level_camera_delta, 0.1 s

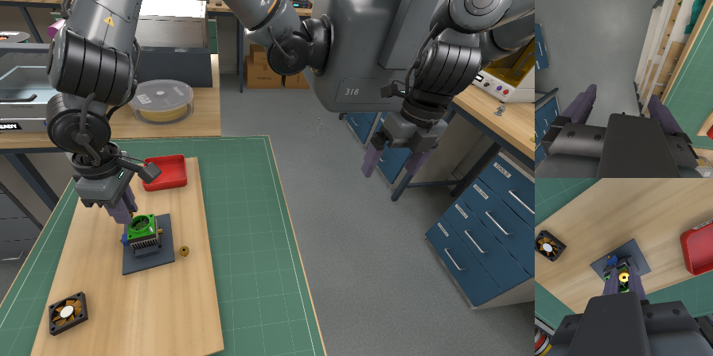R -253 421 310, 0 100 0, 1 0 100, 19. L 286 339 396, 0 100 0, -99 0 -15, 94. Base. Camera 520, 5 70 71, 100 -7 0

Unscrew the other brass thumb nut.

R501500499500501500515 L500500500 B500500500
